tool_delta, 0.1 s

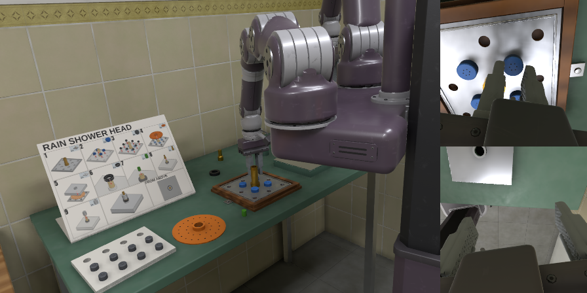R 387 194 1276, -1 100 0, 61 0 79, 94. L 78 459 1108, 0 100 -1, 94 0 34, 23. Base. Camera 510, -3 31 95, 100 10 0

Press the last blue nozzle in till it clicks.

R500500500500500500500 L500500501500500500478 B500500500
